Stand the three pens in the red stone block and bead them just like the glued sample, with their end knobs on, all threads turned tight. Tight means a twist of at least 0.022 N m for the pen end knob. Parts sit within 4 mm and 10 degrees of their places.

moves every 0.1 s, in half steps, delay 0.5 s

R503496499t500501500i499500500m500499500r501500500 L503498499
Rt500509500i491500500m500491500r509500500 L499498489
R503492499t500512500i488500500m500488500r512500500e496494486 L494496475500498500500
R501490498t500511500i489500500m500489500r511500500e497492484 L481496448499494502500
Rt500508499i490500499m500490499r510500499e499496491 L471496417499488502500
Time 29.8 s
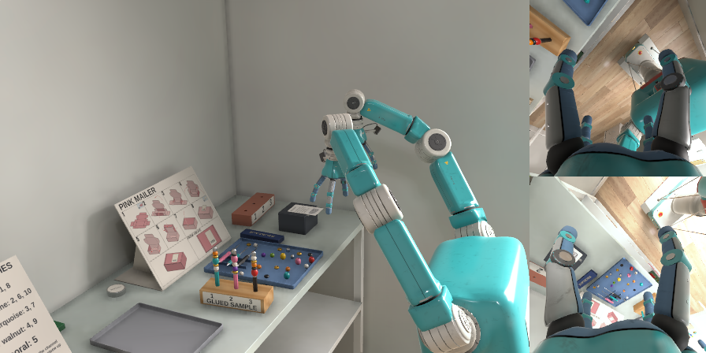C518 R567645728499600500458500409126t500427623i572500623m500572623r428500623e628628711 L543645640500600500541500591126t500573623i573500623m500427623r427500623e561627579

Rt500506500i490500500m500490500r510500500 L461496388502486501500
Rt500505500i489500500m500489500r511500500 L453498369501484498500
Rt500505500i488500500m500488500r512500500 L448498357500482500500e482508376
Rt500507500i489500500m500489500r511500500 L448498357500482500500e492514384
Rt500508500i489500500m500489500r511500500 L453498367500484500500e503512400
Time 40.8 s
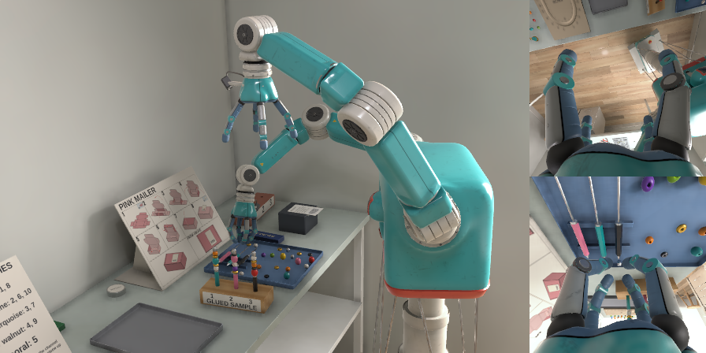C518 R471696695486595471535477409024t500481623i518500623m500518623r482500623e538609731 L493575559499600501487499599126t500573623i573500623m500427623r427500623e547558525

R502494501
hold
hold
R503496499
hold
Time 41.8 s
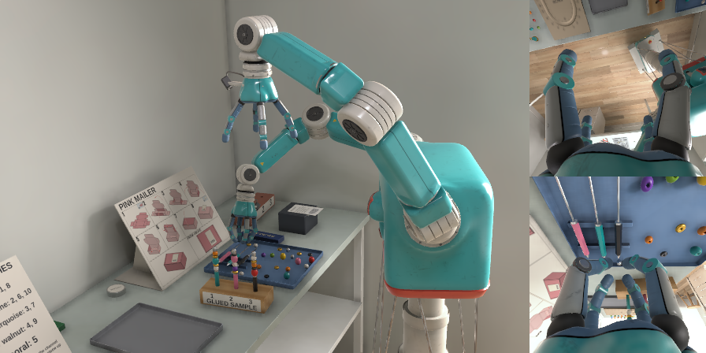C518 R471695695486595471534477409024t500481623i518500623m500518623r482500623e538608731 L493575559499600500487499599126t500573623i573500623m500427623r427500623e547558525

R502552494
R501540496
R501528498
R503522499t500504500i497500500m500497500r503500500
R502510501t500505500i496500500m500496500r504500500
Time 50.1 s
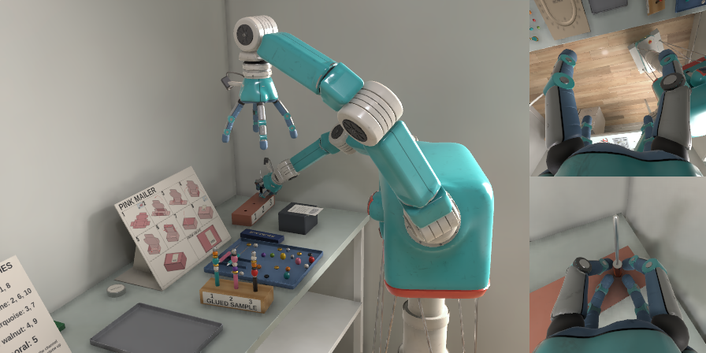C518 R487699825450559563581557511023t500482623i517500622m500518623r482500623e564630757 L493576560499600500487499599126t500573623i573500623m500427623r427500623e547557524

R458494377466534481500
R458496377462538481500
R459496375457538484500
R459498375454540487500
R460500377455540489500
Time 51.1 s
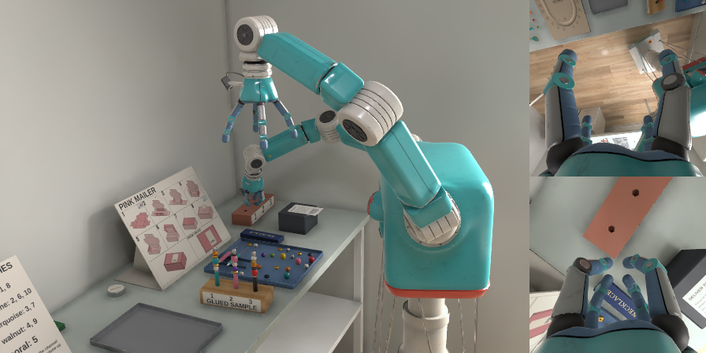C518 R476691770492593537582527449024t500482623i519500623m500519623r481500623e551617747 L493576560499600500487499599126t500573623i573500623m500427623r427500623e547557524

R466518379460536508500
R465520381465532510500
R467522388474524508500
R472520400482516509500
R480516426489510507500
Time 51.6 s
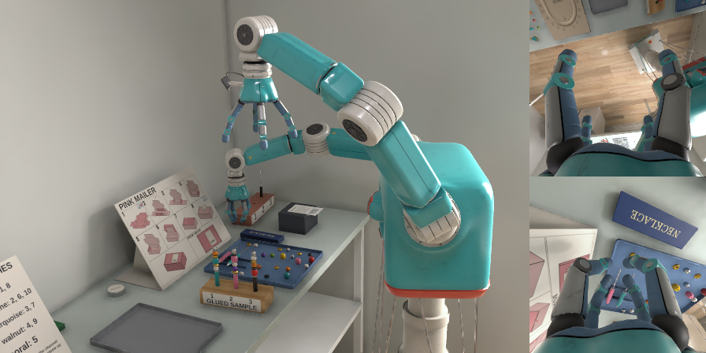C518 R466694736499600496557497418024t500482623i519500623m500519623r481500623e538625734 L493576559499600500487499599126t500573623i573500623m500427623r427500623e547557524

R488508454492506504500
R496502480
hold
hold
R501496503
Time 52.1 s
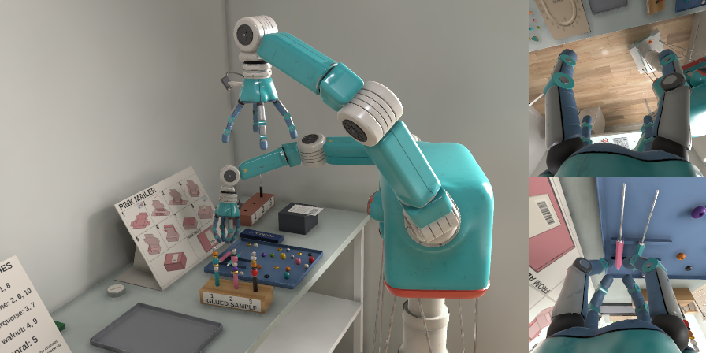C518 R456700706488595472538478410024t500482623i519500623m500519623r481500623e533632727 L493576559499600501487499599126t500573623i573500623m500427623r427500623e547557524

hold
hold
hold
R502512501
R503526503500502500500
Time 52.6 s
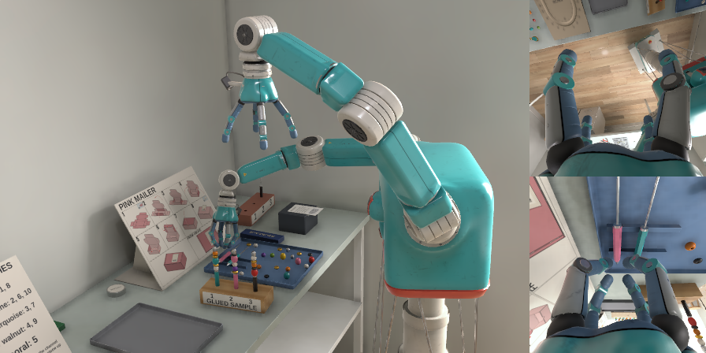C518 R455701701486594470536477410024t500482623i519500623m500519623r481500623e532633725 L493576559499600500487499599126t500573623i573500623m500427623r427500623e547557524

R503536503
R503536503
R504532501
R502524501t500504500i495500500m500496500r503500500
R503514499t500505500i494500500r504500500
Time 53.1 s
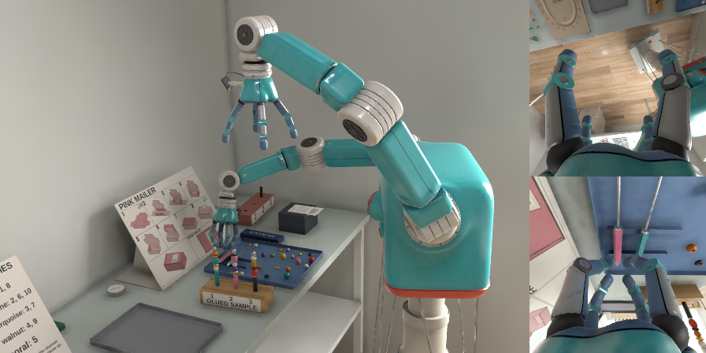C518 R455704702486594470536477410024t500482623i519500623m500519623r481500623e532634724 L493576559499600500487499599126t500573623i573500623m500427623r427500623e547557524

Rt500505500m500495500r504500500
Rt500499500i499500499m500495500r504500500
Rm500495500r505500500
Rt500502500i497500499m500499500r501500500
Rt500507498i491500497m500494497r506500497
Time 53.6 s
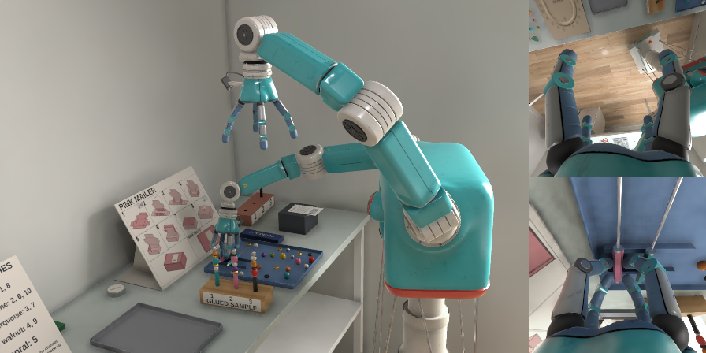C518 R455712702486594470535476409021t500483623i517500624m500518623r482500623e532640722 L493576559499600500487499599126t500573623i573500623m500427623r427500623e547557524

Rt500511495i485500493m500489493r511500493
Rt500512494i483500491m500485491r515500491
Rt500510495
hold
Ri486500493
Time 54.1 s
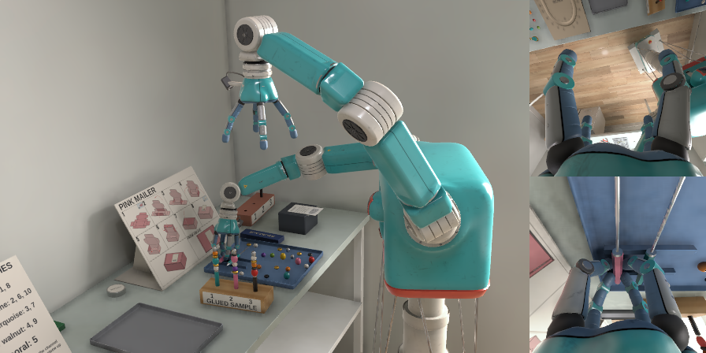C518 R455713702486594470535477409017t500484624i515500624m500514624r485500624e532640722 L493576559499600500487499599126t500573623i573500623m500427623r427500623e547557524

Rr513501493
R502496501
R500484500
R500466500
R501440503i486501492m499488493r512501493e503454518
R504420508503498499500i486501492m499488493r512501493e504444520
R508408534512492496500i486502492m499487493r512502493
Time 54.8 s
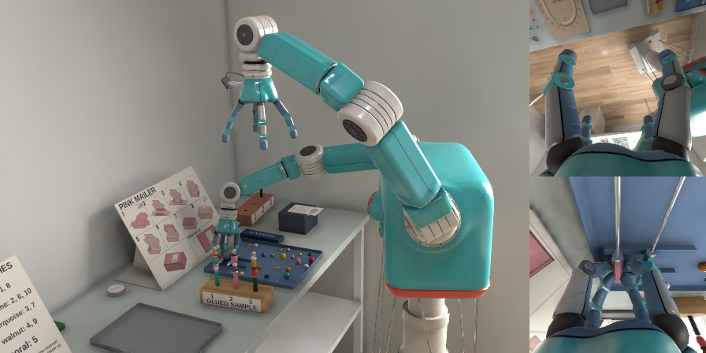C518 R455713702486594470535477409012t500488623i512500623m500513622r487500622e532640722 L493576559499600500487499599126t500573623i573500623m500427623r427500623e547557524

R515412564520484492500i486502492m499487493r513502493
R518418592527474490500i486502492m498487493r513502493
R521432608533468490500i486502493m498487494r512502494
R525448616541464490500i486502492m498487493r512502494
R528464621547460492500i486502493m498487493r513502494
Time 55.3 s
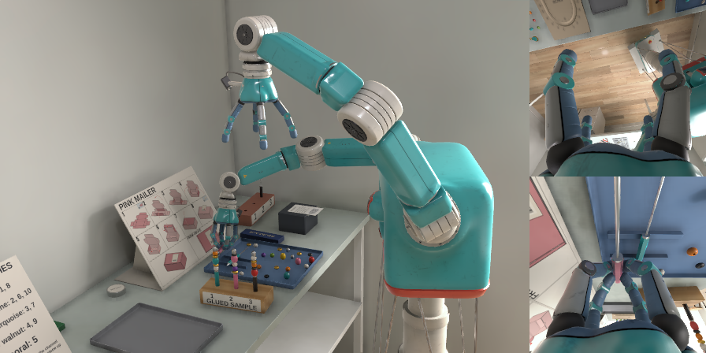C518 R455701703486595471536477409012t500488623i512500622m500513622r487500622e532632725 L493576560499600500487499599126t500573623i573500623m500427623r427500623e547557524

R527480623550456495500i486502492m498486492r513502493
R529490623551456500500i486503492m498487493r513503493
R529496623551456504500i486503492m498488493r512503493
R531500624552456509500i486503493m498488494r512503494
R531504622551456512500i487503493m498488494r512503494
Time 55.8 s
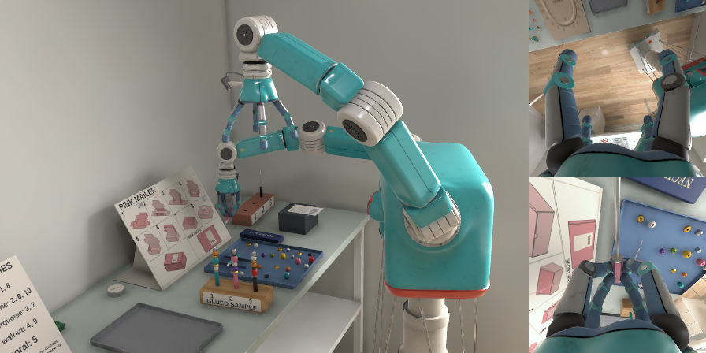C518 R461682728499600496556497417011t500488623i512500622m500513622r487500622e533620727 L493576559499600500487499599126t500573623i573500623m500427623r427500623e547557524

R530506621547456516500i487503492m498487493r512503493
R531514624542458518500i486503492m497486492r513503493
R530522626537462521500i487503493m497486493r513503494e560510549
R530528619528470518500t499508496i487503493m497487494r512503494e547518537
R524530605520478515500t499508496i487503493m497488494r512503494
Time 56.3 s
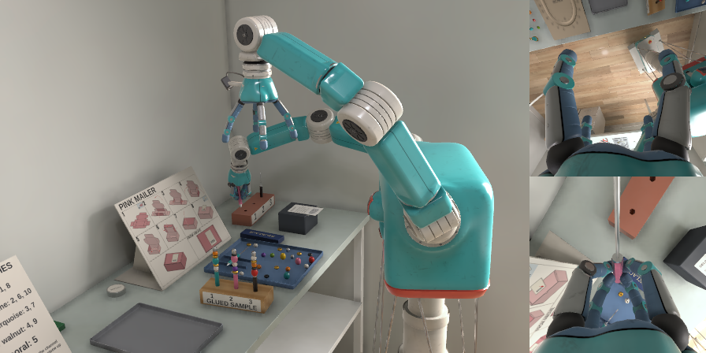C518 R468680763490590542583530453012t500488623i512500622m500513622r487500622e543613739 L493576559499600500487499599126t500573623i573500623m500427623r427500623e547557524

R519522578513484511500t499508496i487503493m497488494r512503494
R512512548508490507500t499508496i487503493m497487493r512503494
R506502521t499508496i487504493m497486493r512504494
Rt499508496i487504493m497487493r512504494
Rt499508496i487504493m497487493r512504494
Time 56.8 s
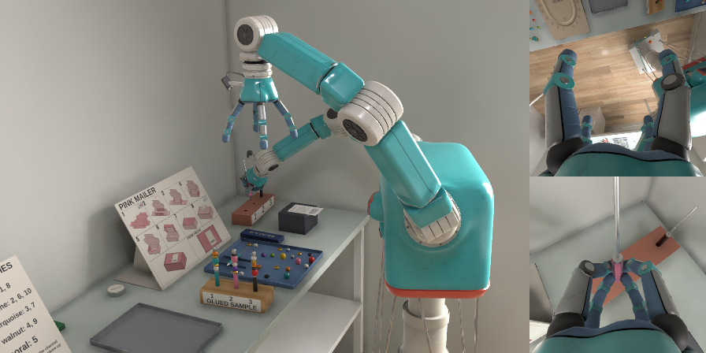C518 R475685797459566563585553500011t500488623i512500622m500513622r487500622e559614753 L493575560499600500487499599126t500573623i573500623m500427623r427500623e547557524

Rt499508496i487504493m497487493r512504494
Rt499508496i487504493m497487493r512504494
Rt499507496i487504493m497487493r512504494
Rt499507496i488504493m496487493r512504494
Rt499507496i488504493m496487493r512504494
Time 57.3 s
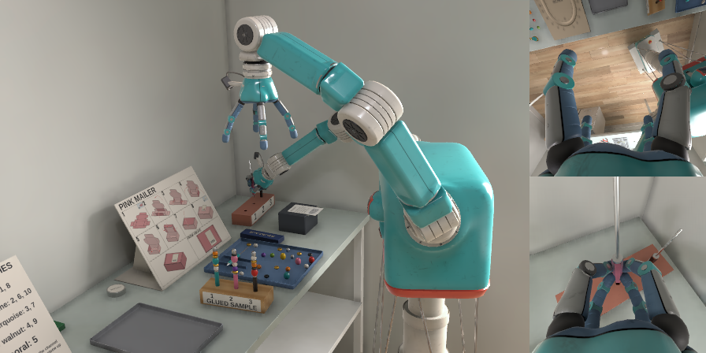C518 R478688809450559564581557510011t500488623i512500622m500513622r487500622e563618756 L493576559499600500487499599126t500573623i573500623m500427623r427500623e547557524

Rt499507496i488504493m496487493r512504494
Rt499507496i488504493m496488493r512504494
Ri488504494m496488494r512504494
Rt499507497i488504494m496488494r512504494
R500498500t499507497i489505494m496488494r512505494
Rt499507497i489505494m496488494r512505494
Rt499507496i489505494m496488494r512505494
Rt499507496i489505494m496488494r512505494
Rt499507496i489505494m496488493r512505493
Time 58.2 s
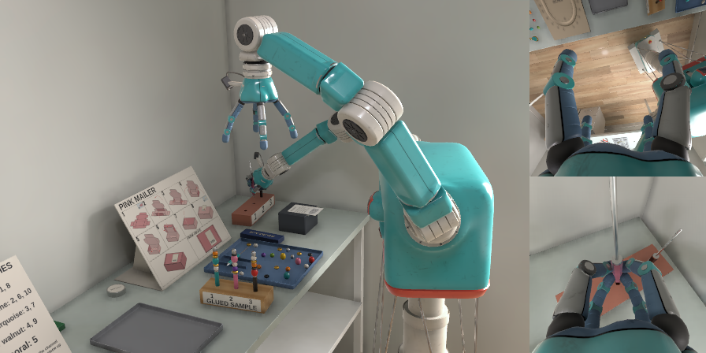C518 R478688809451559564581557510012t500488622i511500622m500513622r487500622e563618756 L493576559499600500487499599126t500573623i573500623m500427623r427500623e547557524

Rt499507496i489505494m495488493r512505493
R500504500t499507496i489505494m495488493r512505493
R499516502t499507497i489505495m495488494r512505494
R497522501t499507497i490505495m495488494r512505494
R497524501t499507497i490505495m495488494r512505494
R500522500t499507496i490505494m495487493r512505494
R503522499t499507496i489505494m495487493r512505494
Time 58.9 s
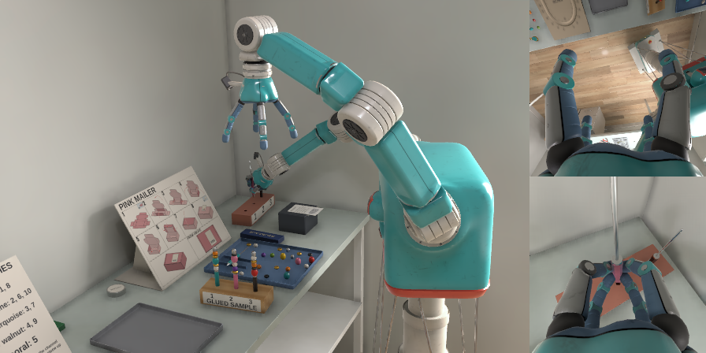C518 R478688809451559564581557510012t500488622i511500622m500513622r486500622e563619756 L493576559499600500487499599126t500573623i573500623m500427623r427500623e547557524

R504520499t499507496i490505494m495488493r512505494
R505522497t499507497i490505495m495488494r512505494
R503522497t499507497i490505495m495488494r512505494
R503520497t499507496i490505495m495488494r512505494
R504516495t499507496i490505495m495488494r512505494
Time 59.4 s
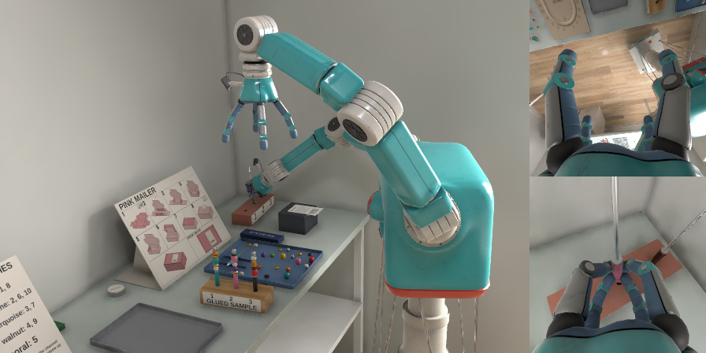C518 R477695809451559564582557510011t500488623i511500622m500513622r486500622e560623755 L493576559499600500487499599126t500573623i573500623m500427623r427500623e547557524

Rt499506496i490505495m495488494r512505494
Rt499506497i490505495m495488494r512505494
Rt499506497i490505495m495488494r512505494
Rt499506497i490505495m495488494r512505494
Rt499503498i495503498m497494497r506503497
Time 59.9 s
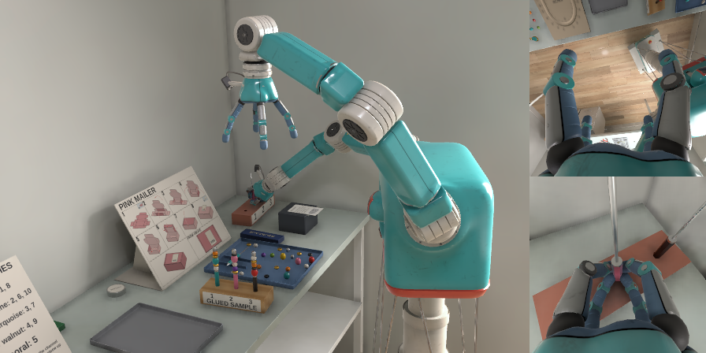C518 R478701809451559564581557510011t500489622i511500622m500513622r486500622e559628754 L493576560499600500487499599126t500573623i573500623m500427623r427500623e547557524

R501496496t500500499i499500500m500499500r501500500
R501494496t500499500i501500500m500502500r498500500
R501492498t500498500i503500500m500503500r497500500
R501490498t500497500i504500500m500504500r496500500
R502490501t500497500r497500500
R506486496r499500500
R512478489t500498500i502500500r499500500e510476508
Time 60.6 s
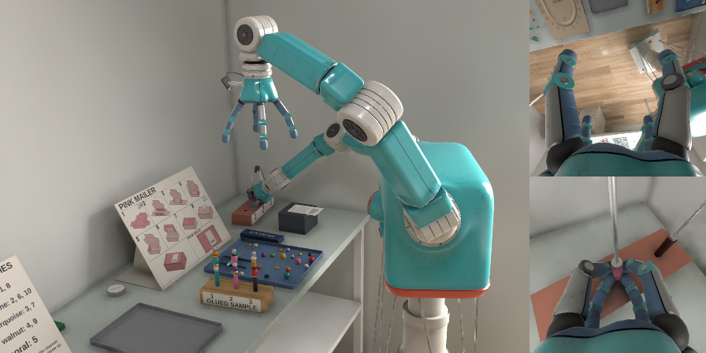C518 R478702809451559564581557510013t500488622i511500622m500514623r486500622e559628754 L493576560499600500487499599126t500573623i573500623m500427623r427500623e547557524

R524466472t500503501i496500501m500496500r504500501e527458513
R537452451499498497500i501500501e548446522
R548450425494494494500t500498500m500495500e556440523
R555468404485488489500t500496500m500495500r506500500e559446519
R557486390479482480500m500495500e553452513
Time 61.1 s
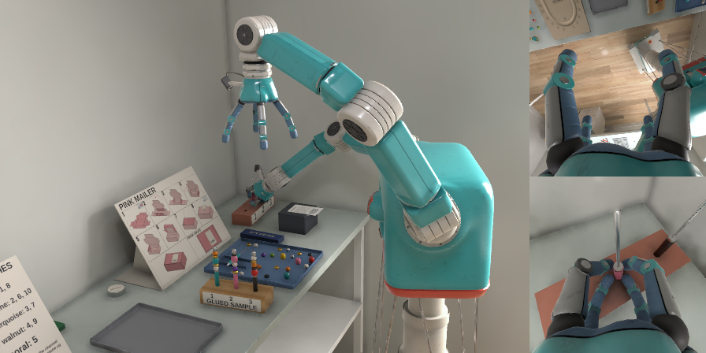C518 R478700808451559564581557510021t500484622i516500623m500518623r482500623e560627755 L493576559499600500487499599126t500573623i573500623m500427623r427500623e547557524

R557494384475476475500t500505499i493500497m500496498r505500497e546460509 L500498500
R556496382473474472500t500503500i495500499m500498500r502500499e540464505
R558498382472474470500t500505500i495500500r501500500
R558500380473474466500t500504501i497500501
R556502380474472464500t500504500
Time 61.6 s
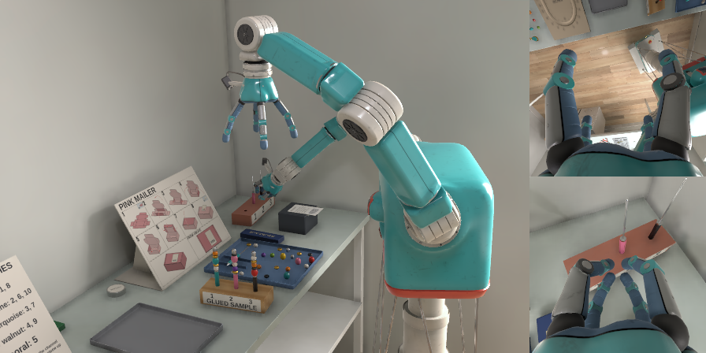C518 R488691792450564558583554511017t500483623i517500624m500513623r486500624e572613760 L494575559499600500487499599126t500573623i573500623m500427623r427500623e547557525

R554508381476472463500t500503498i495500497m500494497r505500497
R553514383478472463500t500501500i499500500m500499500r501500500
R553520383482474465500r499500500e457492484
R553526383486476466500t500500501
R551528388489480471500
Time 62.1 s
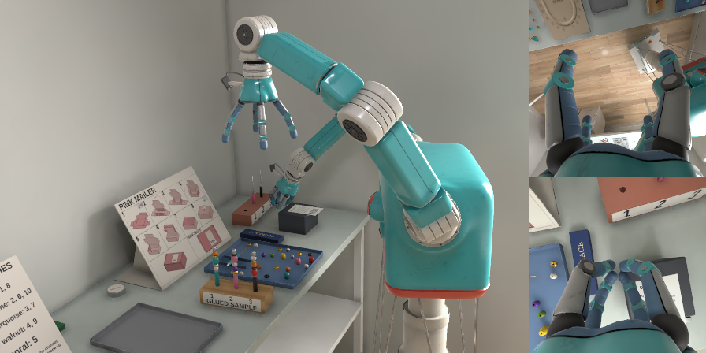C518 R503691760460587530591535521010t500487623i512500623m500510623r490500623e582604761 L493575560499600500487499599126t500573623i573500623m500427623r427500623e547558525

R548532398490484478500
R540528418492490485500
R529518444497494491500
R514508469497498495500
R506502487499498497500e486498491
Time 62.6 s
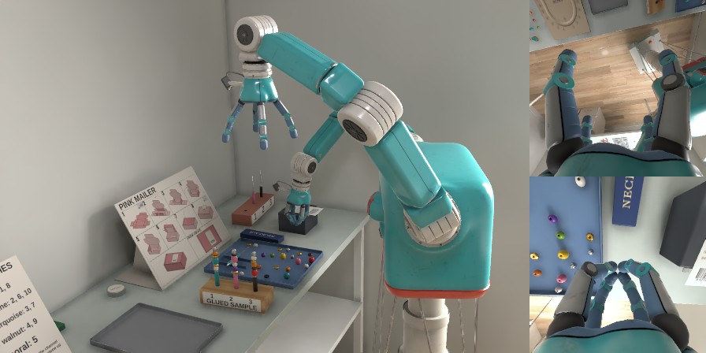C518 R517696727487599506591510540006t500490623i510500623m500509623r491500623e574603758 L493576560499600500487499599126t500573623i573500623m500427623r427500623e547558525

hold
hold
hold
hold
hold
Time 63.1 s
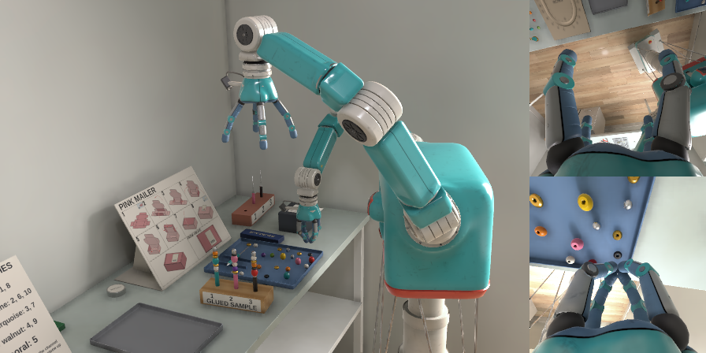C518 R526703708500600500588500548006t500490623i510500623m500509623r490500623e563606753 L493576559499600500487499599126t500573623i573500623m500427623r427500623e547558525

hold
R502510501
R499526502
R499540502
R499544502
R500534500
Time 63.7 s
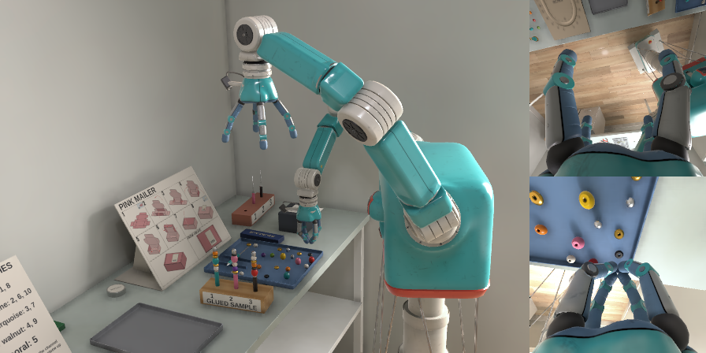C518 R526703707500600500588500548006t500490623i510500623m500509623r490500623e562605752 L493576560499600500487499599126t500573623i573500623m500427623r427500623e547557525

R498520499
R492506497
R489500494m500501500
R487500494
R489500496m500502501
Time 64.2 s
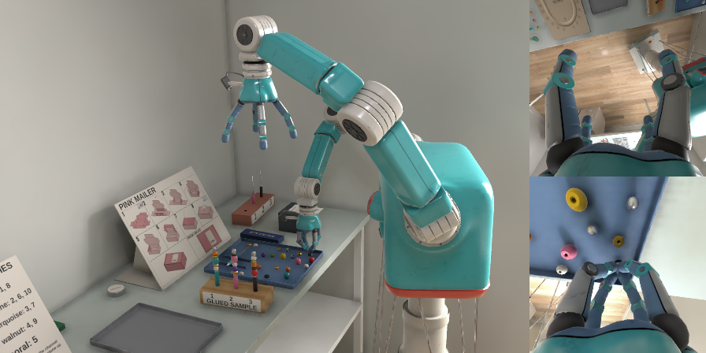C518 R526712708500600500588500548006t500490623i510500623m500509623r490500623e559610752 L493576560499600500487499599126t500573623i573500623m500427623r427500623e547557525

R494500498
hold
Rm500503502
hold
hold
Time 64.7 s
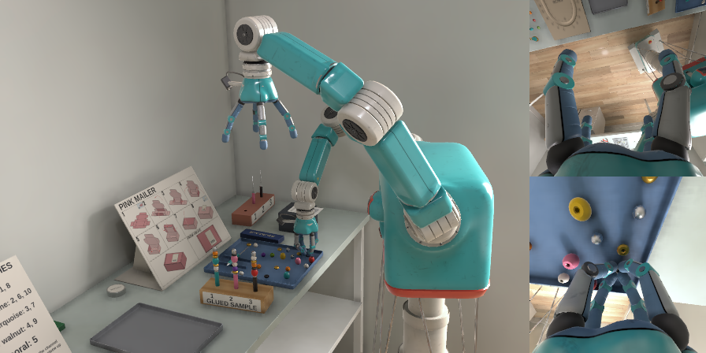C518 R523714707500600500588500548005t500490623i510500623m500508622r490500623e556612750 L493576560499600500487499599126t500573623i573500623m500427623r427500623e547557525

hold
Rm500504502
hold
hold
hold
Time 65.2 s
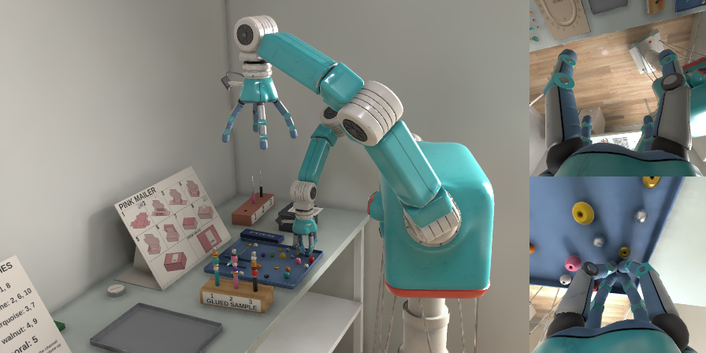C518 R523714707500600500587500548005t500490623i510500623m500509622r490500623e555612750 L493575559499600501487499599126t500573623i573500623m500427623r427500623e547557525

R502500501m500504503
hold
Rm500505503
hold
hold
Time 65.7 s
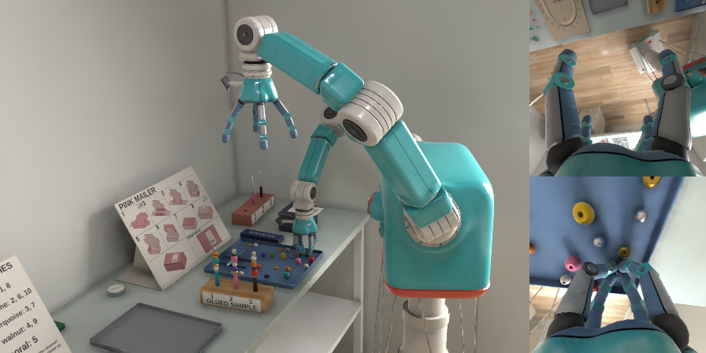C518 R523714707500600500587500548006t500490623i510500623m500509622r490500623e555612750 L493576559499600501487499599126t500573623i573500623m500427623r427500623e547557525

hold
Rm500506502
hold
hold
R502500501
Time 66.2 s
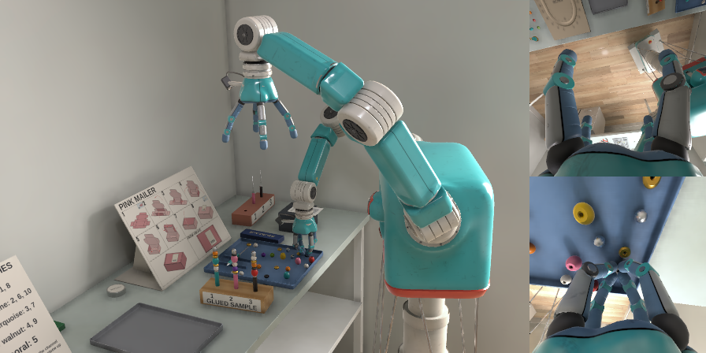C518 R523713707500600500587500548006t500490623i510500623m500509623r490500623e555612750 L493575559499600501487499599126t500573623i573500623m500427623r427500623e547557525

hold
hold
R502492501
R502478501m500505503
R499460504m500502501
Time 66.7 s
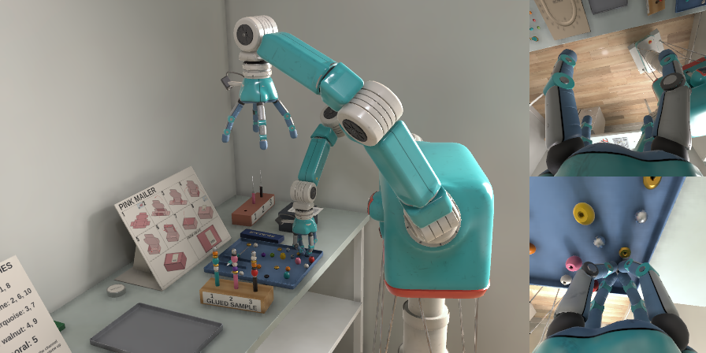C518 R523714707500600500587500548006t500490623i510500623m500509623r490500623e555612750 L493576559499600501487499599126t500573623i573500623m500427623r427500623e547557525

R492448506m500497499e516468503
R472456516500502500500m500496498e509474499
R447476533m500496498e497490495
R426490545500502500500
R418494551
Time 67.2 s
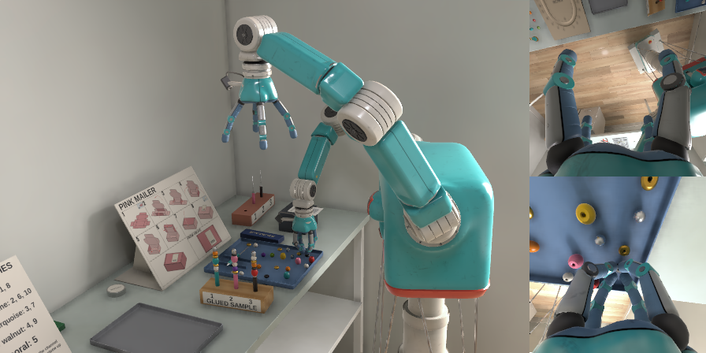C518 R523711707500600500588500548011t500490623i510500623m500514625r490500623e556611750 L493576560499600500487499599126t500573623i573500623m500427623r427500623e547557525

R431496543500502500500
R453496529
R476498515
hold
hold
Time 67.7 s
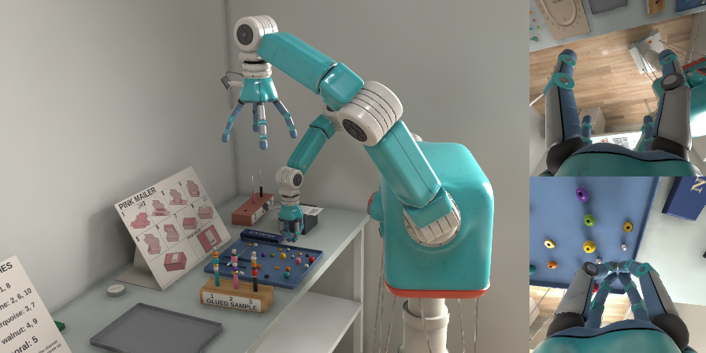C518 R510703715500600500588500547007t500490623i510500623m500510623r490500623e557607750 L493575560499600500487499599126t500573623i573500623m500427623r427500623e547557525

hold
hold
hold
hold
R502510501
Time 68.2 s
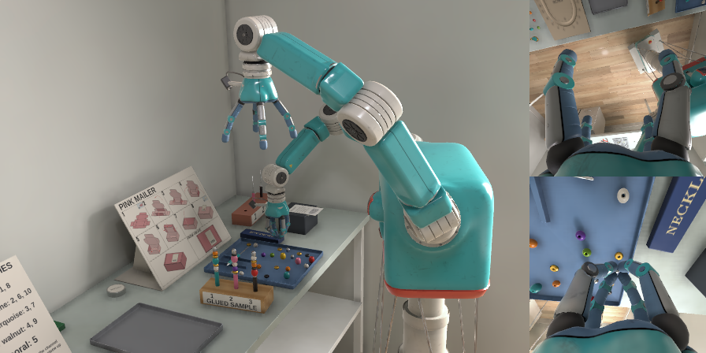C518 R501703720501600500589500546007t500490623i510500623m500510623r490500623e554610748 L493575560499600500487499599126t500573623i573500623m500427623r427500623e547558525

R502526501
R504540499
R503542499
R501530498
R501516498
R498506493
R497500489
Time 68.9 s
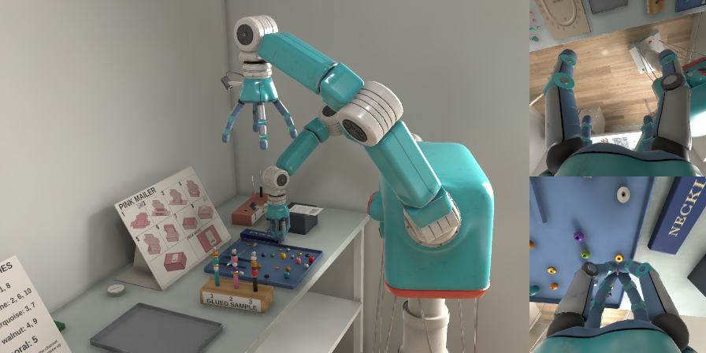C518 R501706720500600500589500546007t500490623i510500623m500510623r490500623e553611748 L493575560499600501487499599126t500573623i573500623m500427623r427500623e547558525

hold
R499498497
Ri499500500
hold
hold
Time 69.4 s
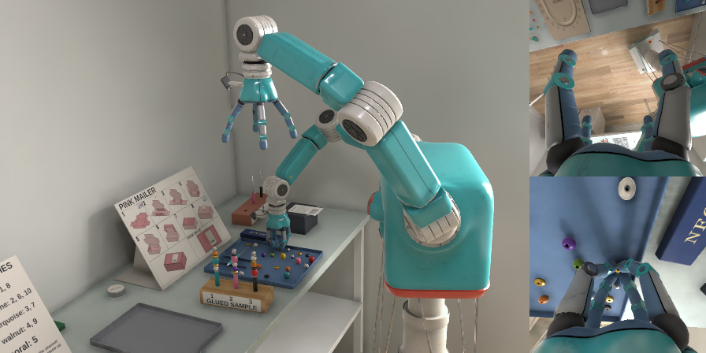C518 R501714720500600500589500546007t500490623i510500623m500510623r490500623e551616747 L493575560499600500487499599126t500573623i573500623m500427623r427500623e547558525

R503480499
R500464500
R492452504
R482450511e501476496
R451466526500502500500
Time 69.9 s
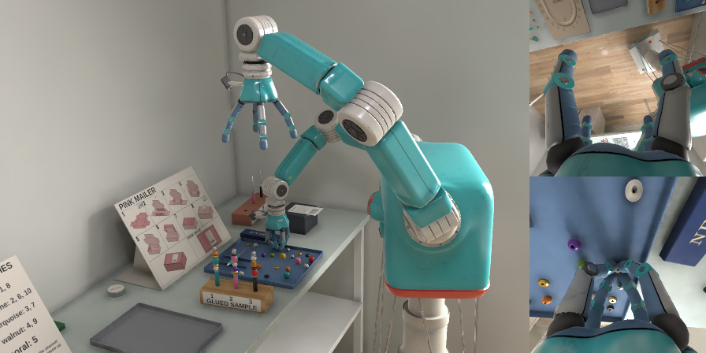C518 R500714719500600500589500546007t500490623i510500623m500510623r490500623e550616746 L493576560499600500487499599126t500573623i573500623m500427623r427500623e547558525

R422486540502504501500
R407496547500504500500
R405496547500504500500
R429496536
R456494524501502503500
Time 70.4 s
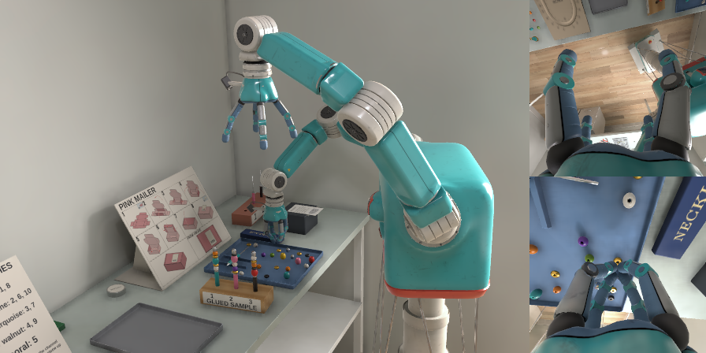C518 R498705720500600500589500546007t500490623i509500623m500510623r490500623e552611747 L493575560499600500487499599126t500573623i573500623m500427623r427500623e547558525

R481496513
hold
hold
hold
hold
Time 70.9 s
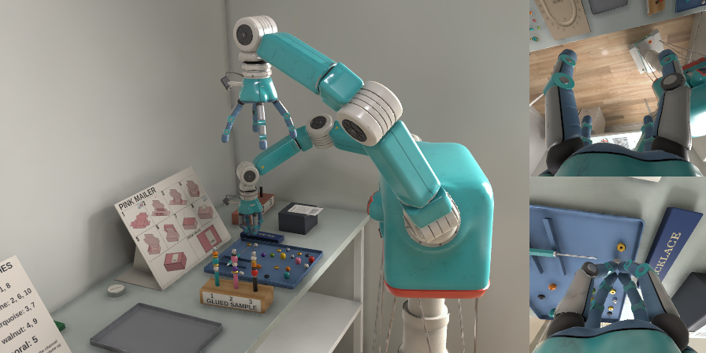C518 R476703730501600499590499543007t500490623i509500623m500510623r490500623e542620738 L493576560499600500487499599126t500573623i573500623m500427623r427500623e547558525

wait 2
R502512501
R502528501
R504540501
R504540501
R501530496
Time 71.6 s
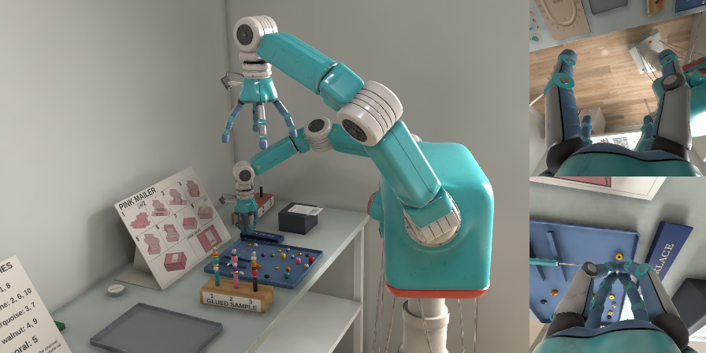C518 R474703732500600500590500543007t500490623i509500623m500510623r490500623e540621737 L493576560499600500487499599126t500573623i573500623m500427623r427500623e547558525

R500516494
R497504489
R496500486
R495500484
R496500486m500501501
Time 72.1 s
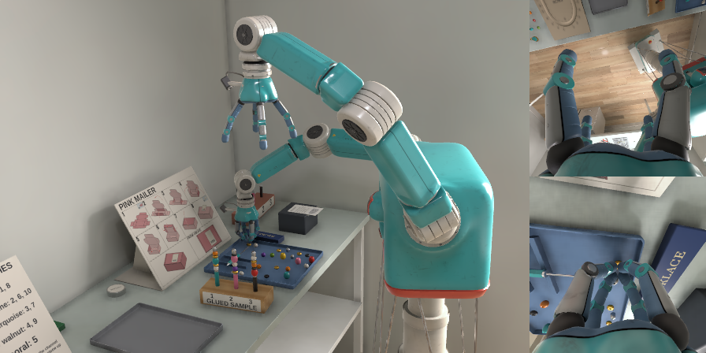C518 R474712732500600500590500543007t500490623i509500623m500510623r490500623e539626736 L493576560499600500487499599126t500573623i573500623m500427623r427500623e547558525

R499498491i500500499
hold
Rm500502501
hold
hold
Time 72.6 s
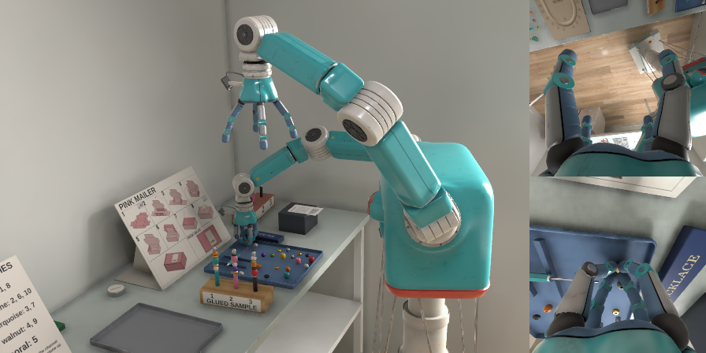C518 R473713729500600500590500543006t500490623i510500624m500509622r490500623e538628734 L493576560499600500487499599126t500573623i573500623m500427623r427500623e547557525

R502484501
R500470500
R499456497500506500500
R501452492499512497500t500496500i505500500m500505500r496500500
R497462484497526495500t500491500i509500501m500508500r491500501
R494478475496540492500t500492500
R490490467495552490500r494500500
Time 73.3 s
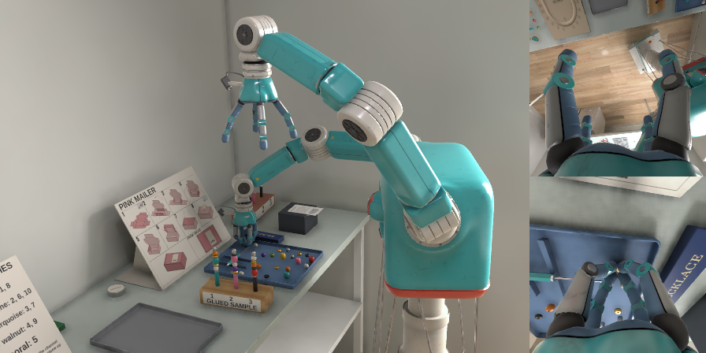C518 R472713728500600500590500543007t500490623i509500623m500510623r490500623e538627734 L493576560499600500487499599126t500573623i573500623m500427623r427500623e547558525

R489492463492560491500i503500500m500503500
R490494461492562491500
R492494461492562493500
R492496461490564492500e493502483
R490494461489564494500e496498488
